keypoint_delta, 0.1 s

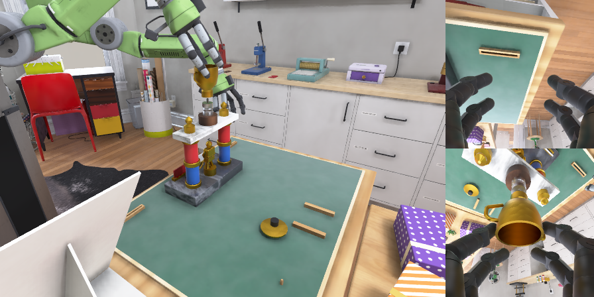R -26 96 624, 52 86 3, -4 -1 100, 50, tips 18 -33 147, 18 33 147, -18 22 145, -18 -22 145. L 35 311 886, 38 90 -20, 46 0 89, 68, tips 18 42 146, 18 -42 146, -18 -42 147, -18 42 146. Base. Camera 424, 0 45 90, 100 1 0

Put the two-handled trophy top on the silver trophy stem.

R500509500500499514501499484t500507499i500492499m500503501r500497501 L500500500t500500500i500500500r500500500 B500500500
